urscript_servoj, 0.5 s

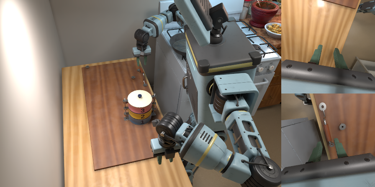R joints 87 84 -92 126 81 -79 -58, 314 -392 119, 0 1 -100, 98 20 0, 36. L joints 95 93 -73 131 99 -100 -42, 274 423 261, -1 0 -100, -99 -17 1, 35. Torso joints 511. Base. Camera 402 922 1097, -5 -72 -69, -100 6 0
servoj([1.5205, 1.4589, -1.6068, 2.2032, 1.4139, -1.3855, -1.0135]) # right
rq_move(171) # right
servoj([1.6605, 1.6313, -1.2673, 2.2815, 1.7343, -1.7487, -0.7392]) # left
rq_move(175) # left
set_torso([0.511])
set_base([0.000, 0.000, 0.0000])

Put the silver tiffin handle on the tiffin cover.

servoj([1.4654, 1.4384, -1.6343, 2.1739, 1.3543, -1.3155, -1.0086]) # right
servoj([1.6609, 1.6277, -1.2675, 2.2827, 1.7322, -1.7503, -0.7346]) # left
set_base([0.000, 0.000, 0.0001])
